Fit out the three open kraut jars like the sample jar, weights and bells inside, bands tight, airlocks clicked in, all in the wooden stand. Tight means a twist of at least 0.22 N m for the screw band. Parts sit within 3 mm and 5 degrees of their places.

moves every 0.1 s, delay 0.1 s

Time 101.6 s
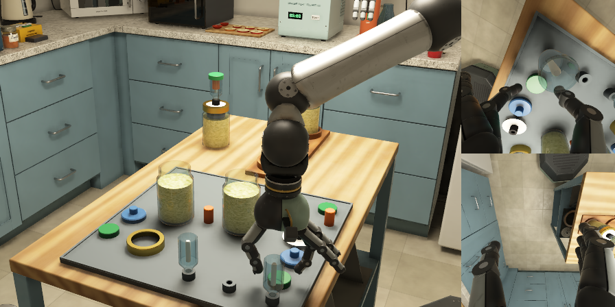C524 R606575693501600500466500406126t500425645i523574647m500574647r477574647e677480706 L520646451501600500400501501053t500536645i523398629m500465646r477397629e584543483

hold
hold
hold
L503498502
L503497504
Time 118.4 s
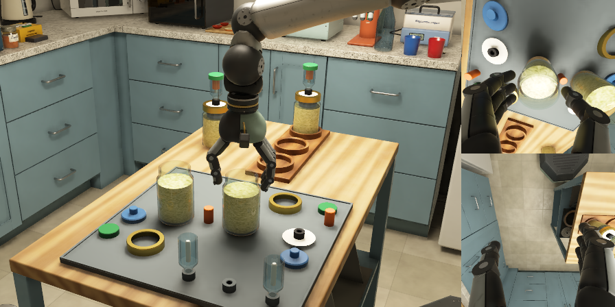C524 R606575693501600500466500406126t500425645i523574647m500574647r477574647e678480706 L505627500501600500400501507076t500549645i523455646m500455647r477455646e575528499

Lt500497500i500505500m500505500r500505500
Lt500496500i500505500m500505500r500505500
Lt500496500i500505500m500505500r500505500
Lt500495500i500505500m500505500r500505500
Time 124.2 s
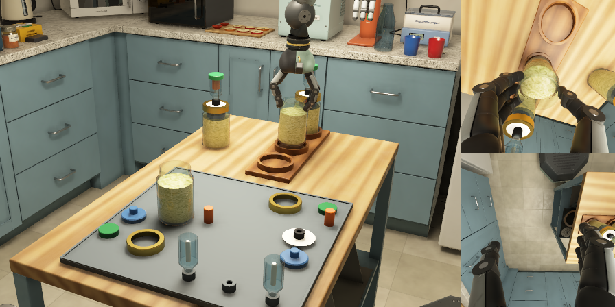C524 R607575693501600500466500406126t500425645i523574647m500574647r477574647e678480706 L543621603500600500401500513060t500539645i523469647m500462647r477469647e573522540

L501501499
L501504498
L501507498
L501507499
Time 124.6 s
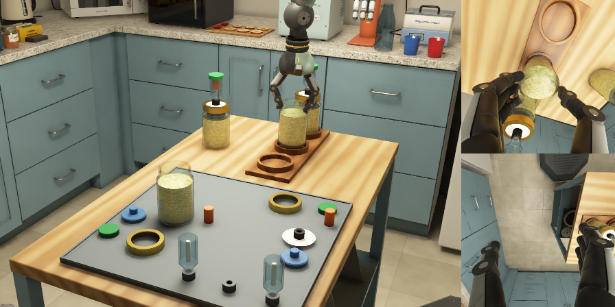C524 R607575693501600500466500406126t500425645i523574647m500574647r477574647e678480706 L543622603501600501401501513060t500539645i523469647m500462647r477469647e572523540

L501505499
L501502499
L501500499
hold
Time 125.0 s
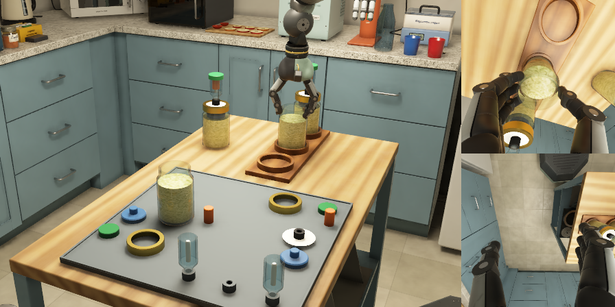C524 R606575693501600500466500406126t500425645i523574647m500574647r477574647e678480706 L543626603501600500401501513060t500539645i523469647m500462647r477469647e572525541

L502498498
hold
hold
L501500499500500499500t500479496i500509498m500514498r500508498
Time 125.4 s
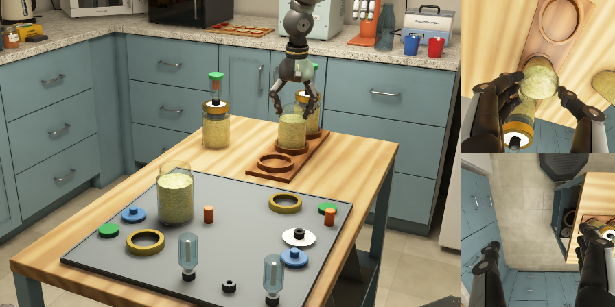C524 R607575693501600500466500406126t500425645i523574647m500574647r477574647e678480706 L543626603501600501401501513060t500540645i523469647m500462647r477469647e572525540

Lt500484499i500502501m500507501r500501501
Lt500502505i500476503m500494503r500472503
Lt500524504i500445493m500477502r500451497
Lt500534500i500444488m500472500r500443486
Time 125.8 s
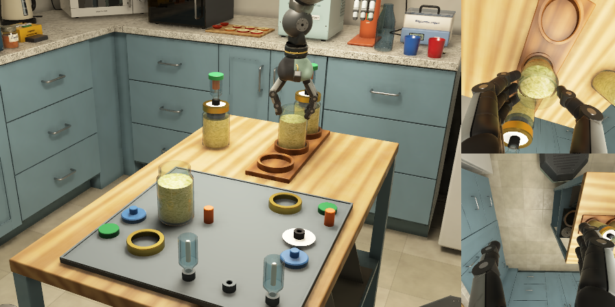C524 R607575693501600500466500406126t500425645i523574647m500574647r477574647e678480706 L543626603502600501401502513066t500541648i523455650m500458649r477454650e573525541

Lt500530496i500459484r500460484
Lt500517496i500477486m500484497
Lt500509497i500487490r500488491
Lt500505498r500492493
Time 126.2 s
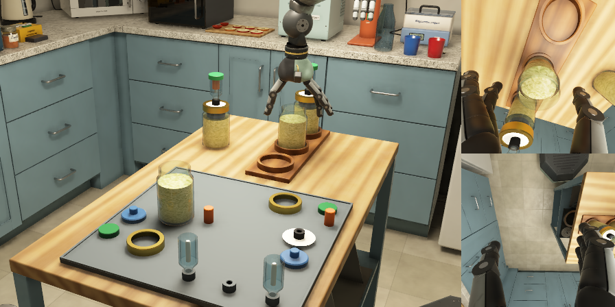C524 R607575693501600500466500406126t500425645i523574647m500574647r477574647e677480706 L543626603502600501401502513125t500572646i523402633m500429648r477405635e573525541

L501498498t500501499m500500499r500494495
L501493498t500496499m500505499
L501486498t500493500m500508500
L501481497t500491500m500509500
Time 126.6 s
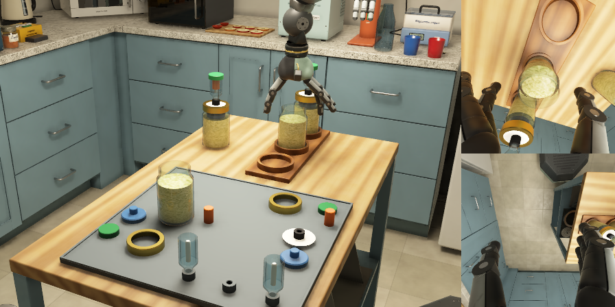C524 R607575693501600500466500406126t500425645i523574647m500574647r477574647e677480706 L543625603502600501401502514126t500572645i523398629m500429647r477398629e573525541

L501479493t500490500m500510500
L500484483t500491500m500511500
L499489472500499500500t500493499m500511499e499485478
L497493460t500494499m500511500e500482470
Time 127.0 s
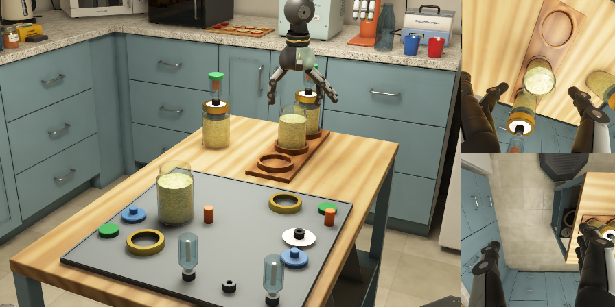C524 R607575694501600500466500406126t500425645i523574647m500574647r477574647e677480706 L543618598502600501401502513099t500560646i523398629m500443647r477397629e572520536

L497496452t500494499m500511500
L497498447t500493500m500511500
L497499447500500500500t500492500m500511500
L496499446t500491500m500511500
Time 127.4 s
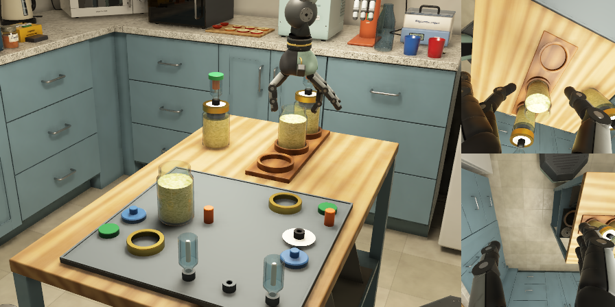C524 R607575693501600500466500406126t500425645i523574647m500574647r477574647e678480706 L541616578501600501401501513079t500553645i523398629m500457647r477397629e572515519

L496499447500499500500t500491500m500511500
L497500447t500491500m500512500
L497500446t500491500m500512500e512497463
L496499446t500491500m500505500
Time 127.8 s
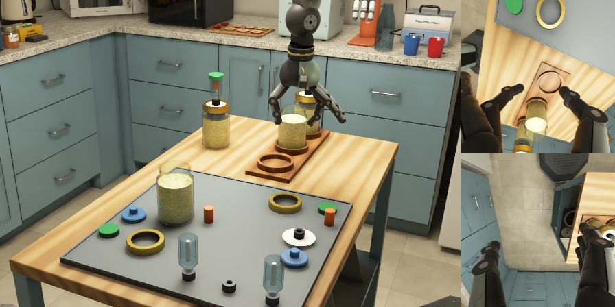C524 R607575693501600500466500406126t500425645i523574647m500574647r477574647e678480706 L539616555501600501401501512056t500544645i523398629m500470647r477397629e576515500

L496499447499499500500t500490500m500504500
L496500446t500489500
L496501447t500488500m500502500
L495502447t500497499i500500501m500506499
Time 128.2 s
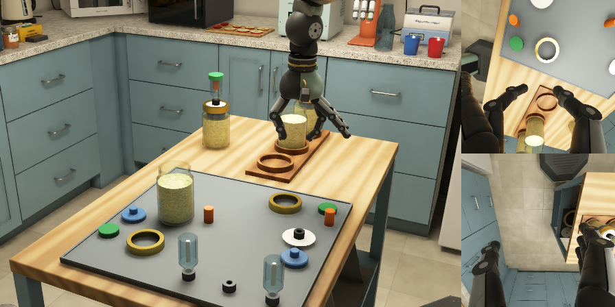C524 R607575693501600500466500406126t500425645i523574647m500574647r477574647e677480706 L537616531501600500401501511039t500533645i523398629m500476647r477397629e583515485

L496503448500499501500t500491497i500503503m500516495r500504504
L496505448t500497500i500500501m500499500r500500499
L496507448t500496500m500501500r500501500
L496509449t500499501i500499499m500492502r500498498
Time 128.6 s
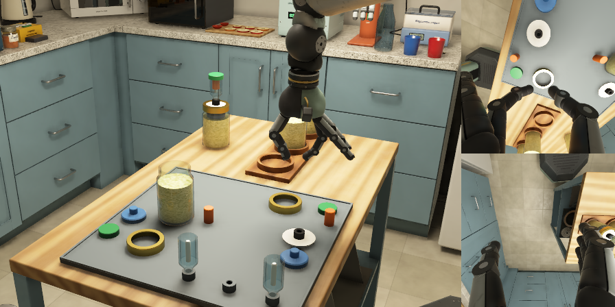C524 R607575693501600500466500406126t500425645i523574647m500574647r477574647e677480706 L534618508501600500401501510026t500526644i523398630m500483645r477399631e591517472

L496511450i500499499
L495514450
L495517451500499501500
L496522454e502516497
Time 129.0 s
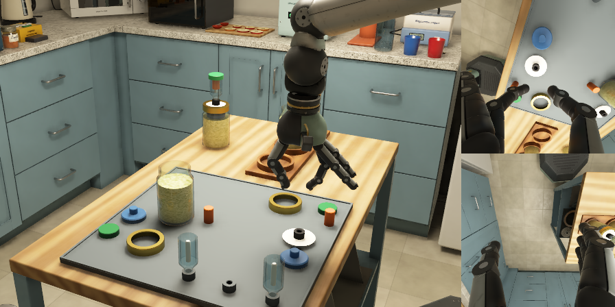C524 R606575693501600500466500406126t500425645i523574647m500574647r477574647e677480706 L531624486501600500400501510030t500525645i523399631m500477646r477397629e595521466

L497526457499499500500e497518501
L498528469e494519505
L498527481e494517507
L500522490
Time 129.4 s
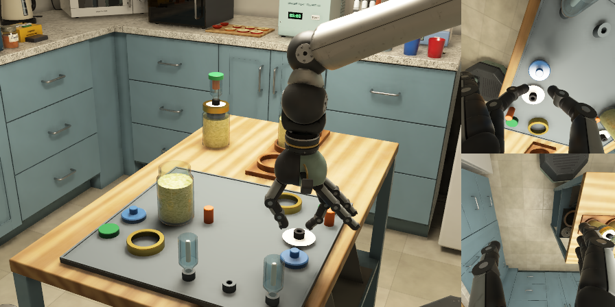C524 R606575693501600500466500406126t500425645i523574647m500574647r477574647e677480706 L530636470501600500400501509030t500525645i523399630m500477646r477397629e595528466

L501514497
L502507500
hold
hold
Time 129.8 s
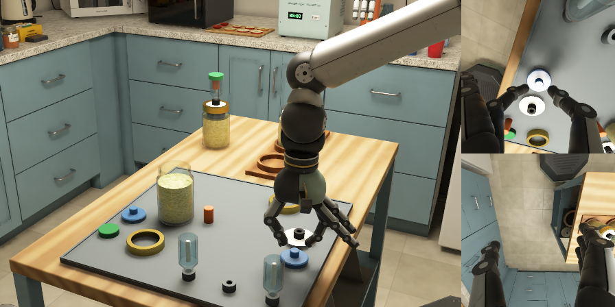C524 R606574693501600500466500406126t500425645i523574647m500574647r477574647e677480706 L530642468501600500400501509030t500525645i523399630m500477646r477397629e594532467

hold
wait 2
L501498502
L501498503
hold
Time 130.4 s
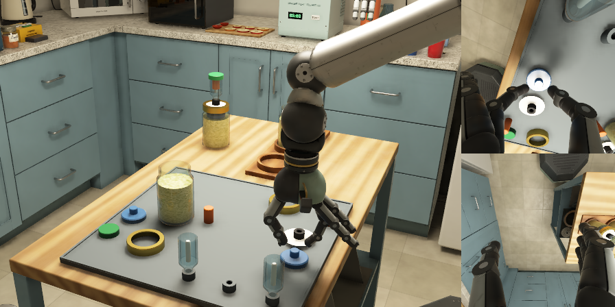C524 R606575693501600500466500406126t500425645i523574647m500574647r477574647e677480706 L530642468501600500400501509030t500525645i523399630m500477646r477397629e594532467

hold
hold
L501501500500500501500
L501503500
L502506500
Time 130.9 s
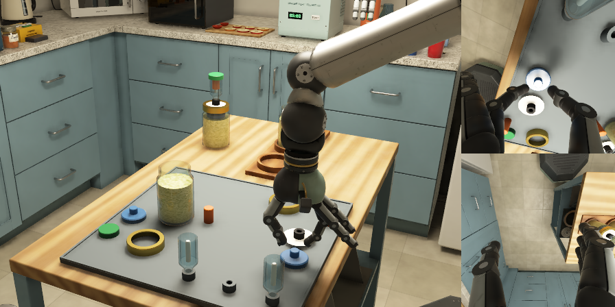C524 R606575693501600500466500406126t500425645i523574647m500574647r477574647e677480706 L529643469500600500400500509030t500525645i523399630m500477646r477397629e594532467

L501508501t500499500m500501500
L501509501t500495500m500504500
L501507500
L501504500t500495500m500504500
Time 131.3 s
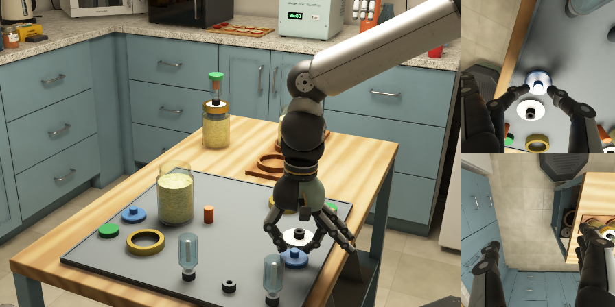C524 R606575693501600500466500406126t500425645i523574647m500574647r477574647e677480706 L530647469500600500400500509026t500523645i523399630m500479646r477397629e593534468

L502502500t500495500m500504500
Lt500496500m500504500
Lt500496500m500504500
Lt500495500m500504500
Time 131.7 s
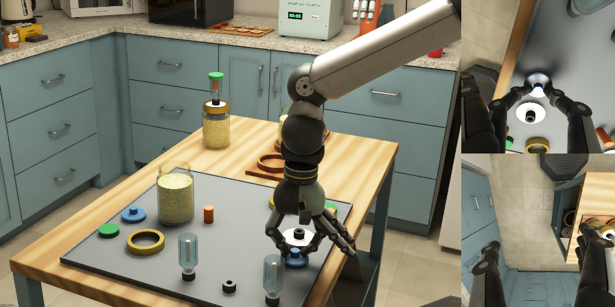C524 R606575693501600500466500406126t500425645i523574647m500574647r477574647e677480706 L530648468500600500400500509016t500518645i523399630m500484646r477397629e593535468

Lt500499500m500501500
Lt500497499i500500499m500505498r500502502
L501499501t500496498i500503503m500508497r500506505
L501498501i500506505r500506505
L501492501t500494498i500505504m500508497r500506505
L501484502i500505504r500506505
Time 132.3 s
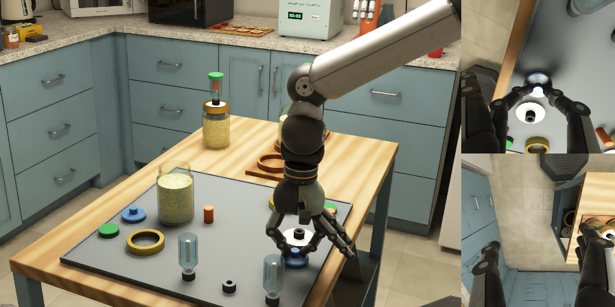C524 R606575693501600500466500406126t500425645i523574647m500574647r477574647e677480706 L530648469500600500400500509014t500517645i523403634m500485646r477402633e593535468

L502475506r500507505
L503467512t500495498i500503502r500507505
L504462523
L505462534r500505503
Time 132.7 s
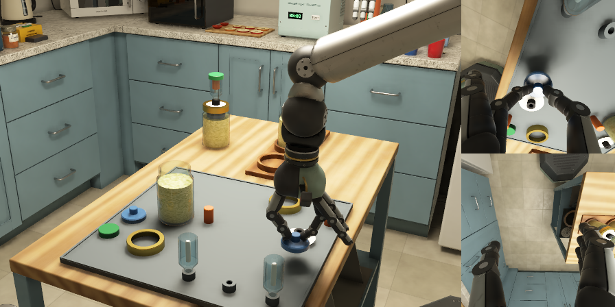C524 R606575693501600500466500406126t500425645i523574647m500574647r477574647e677480706 L530638471500600500400500509013t500516645i523408638m500485646r477409638e596530466

L505466542i500502501r500503502
L505472545i500503502
L505475549i500504502r500502501
L506477552e487488515
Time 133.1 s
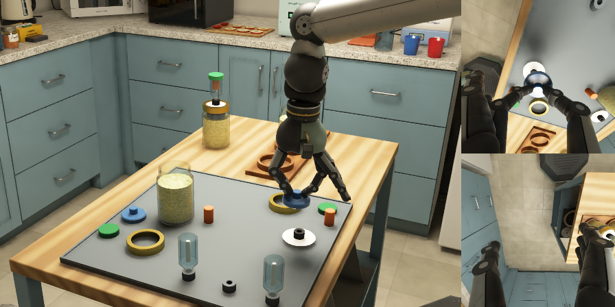C524 R607575693501600500466500406126t500425645i523574647m500574647r477574647e677480706 L531624488500600499400500509013t500516645i523410639m500485646r477413641e596525465

L506481552i500503502r500501500
L506484552i500504502r500501500e483490521
L507487552r500502501e482489524
L506487554e481486528
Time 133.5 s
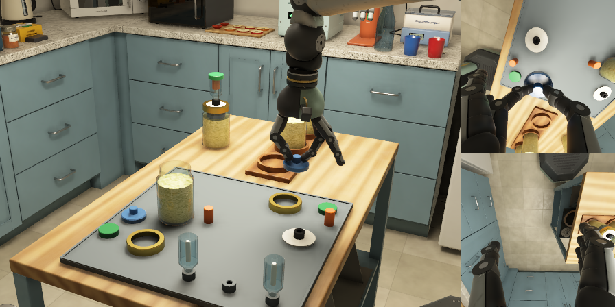C524 R606575693501600500466500406126t500425645i523574647m500574647r477574647e677480706 L533616510500600499400500509013t500516645i523414642m500485646r477416642e591521471

L506490554e481483532
L507491554e481488534
L506492553500501500500e482493535
L506494553e482496538
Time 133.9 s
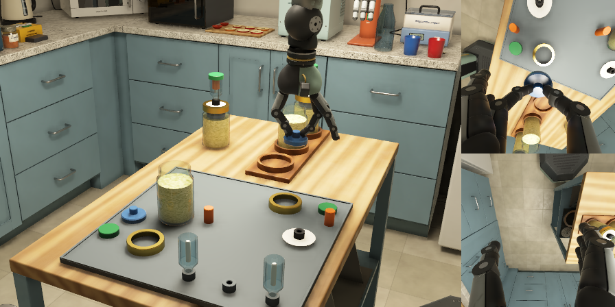C524 R606575693501600500466500406126t500425645i523574647m500574647r477574647e677480706 L535612531500600500400500509013t500516645i523417643m500485646r477417643e583515483

L507496553e484495539
L507497554e485492545
L506498554e487494547
L506499554e489498547
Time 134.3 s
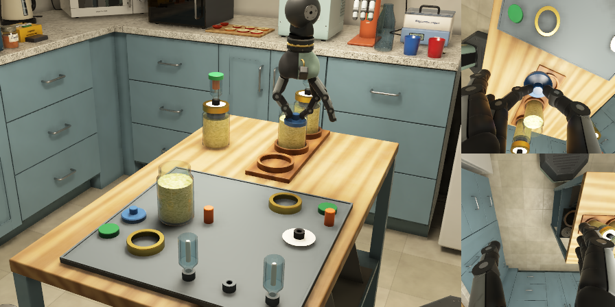C524 R606575693501600500466500406126t500425645i523574647m500574647r477574647e677480706 L538611557500600500400500509013t500516645i523417643m500485646r477417643e577512500

L507500554e491502547
L507500553e494502547
L507501551
L507502550
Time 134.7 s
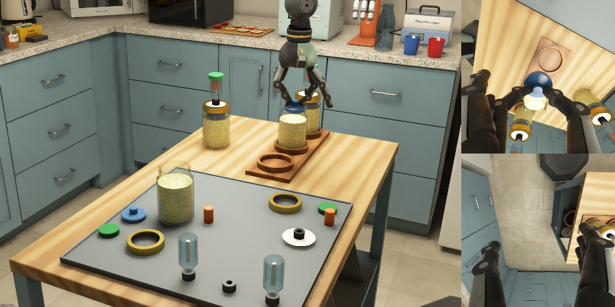C524 R607575693501600500466500406126t500425645i523574647m500574647r477574647e677480706 L540611578500600500400500510013t500516645i523417643m500485646r477417643e573511520

L506502544501501500500
L505503534
L503505521
L502507509
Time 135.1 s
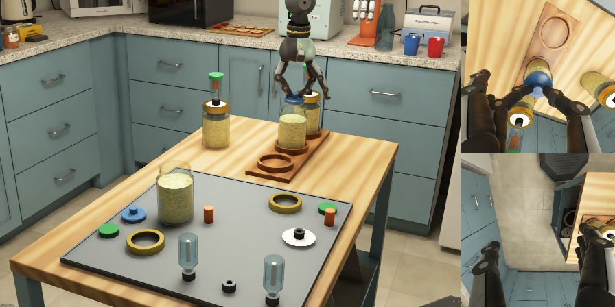C524 R607575694501600500466500406126t500425645i523574647m500574647r477574647e677480706 L542612600500600500401500510013t500516645i523417643m500485646r477417643e573514537

L501505501
hold
hold
hold
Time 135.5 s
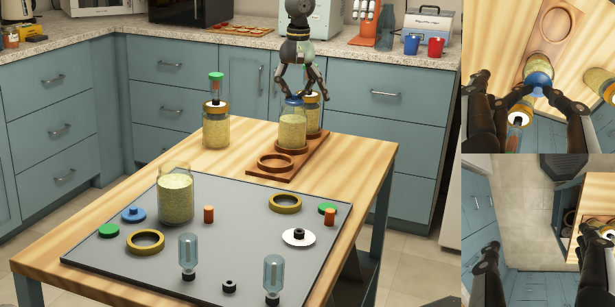C524 R607575693501600500466500406126t500425645i523574647m500574647r477574647e677480706 L543615603500600500401500510013t500516645i523417643m500485646r477417643e573515540

hold
hold
L501499498
L501499497
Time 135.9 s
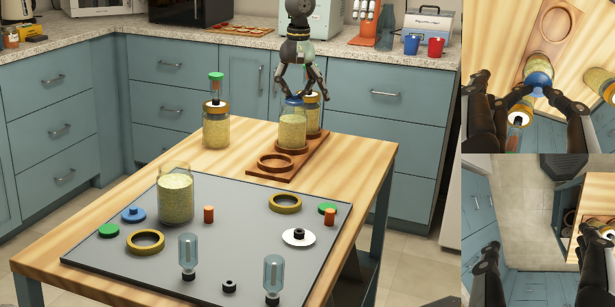C524 R607575693501600500466500406126t500425645i523574647m500574647r477574647e678480706 L543615603500600500401500511013t500516645i523417643m500485646r477417643e573515540

hold
hold
hold
L500501498500500499500
L499504497500500498500
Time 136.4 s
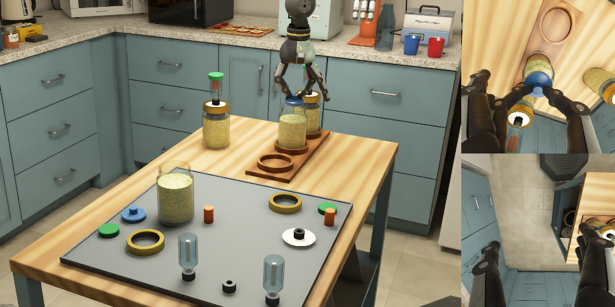C524 R607575693501600500466500406126t500425645i523574647m500574647r477574647e677480706 L543615603500600500401500511013t500516645i523417643m500485646r477417643e573515540

L500507497
L501509498
L501510499
L501511499
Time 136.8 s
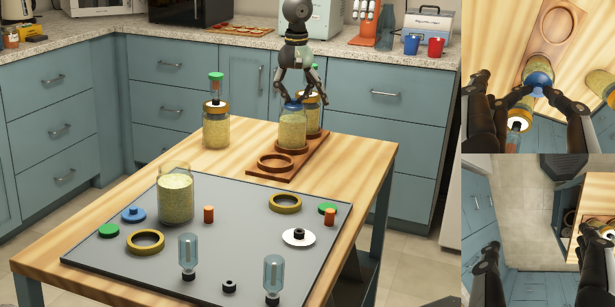C524 R607575693501600500466500406126t500425645i523574647m500574647r477574647e677480706 L542618602502600500401502510013t500516645i523417643m500485646r477417643e573517541

L501509499
L501507499
L501505499
L501503498
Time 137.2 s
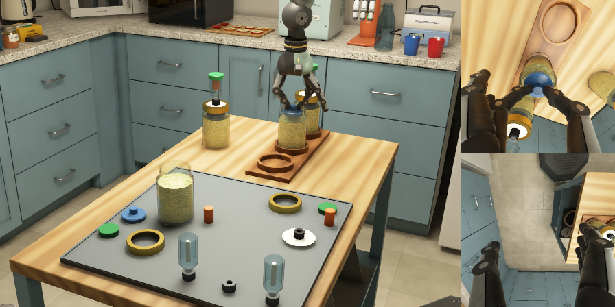C524 R607575693501600500466500406126t500425645i523574647m500574647r477574647e677480706 L542622603502600500401502511013t500516645i523417643m500485646r477417643e573520541

hold
hold
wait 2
L502499500
hold
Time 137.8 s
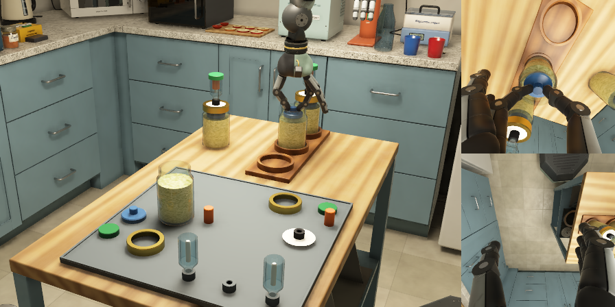C524 R607575693501600500466500406126t500425645i523574647m500574647r477574647e678480706 L542623602502600500401502510013t500516645i523417643m500485646r477417643e573521541

hold
hold
Lt500498500m500504499
Lt500499500m500501500
Lt500501500m500499500
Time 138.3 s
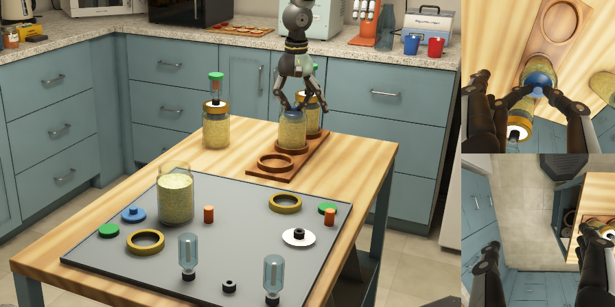C524 R607575693501600500466500406126t500425645i523574647m500574647r477574647e677480706 L543623603502600500401502511014t500517645i523417643m500485646r477417643e573521541

hold
Lt500501499m500499499
Lt500501500
Lt500503500i500490494m500498500r500490494
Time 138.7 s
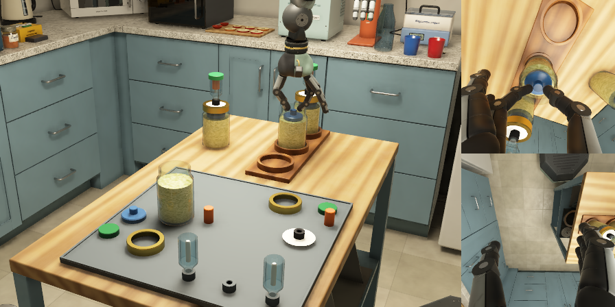C524 R607575693501600500466500406126t500425645i523574647m500574647r477574647e677480706 L543623603502600500401502511016t500517645i523417643m500483646r477417643e573521541

Lt500503500i500487492r500487491
Lt500503500i500487491m500498501r500487491
Li500490492r500489492
L501496498r500494495
